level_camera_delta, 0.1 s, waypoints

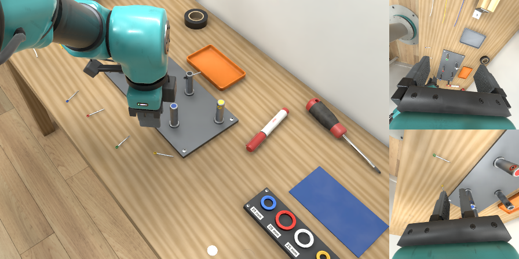R -68 565 449, 1 100 0, 9 0 100, 23. L -240 349 739, -1 100 0, 68 0 74, 94. Camera 645, 2 81 59, 100 -2 0

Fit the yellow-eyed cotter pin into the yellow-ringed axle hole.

R490530475500518500499 L501499501500500500500
